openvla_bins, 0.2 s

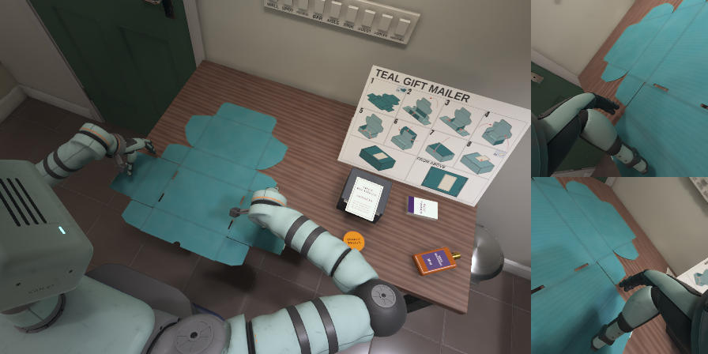R 8 93 920, -5 58 81, 24 -78 57, 81, tips 13 -10 103, 18 88 105, 3 90 105. L -370 -45 989, -7 57 82, -50 69 -53, 81, tips 13 11 103, 18 -90 104, 3 -90 106. Base. Camera 1686, 2 -49 -87

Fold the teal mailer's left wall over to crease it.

129 127 130 128 128 128 255 128 128 128 128 128 128 128 128 128 129 127 130 128 128 128 255 128 128 128 128 128 128 128 128 128 119 128 128
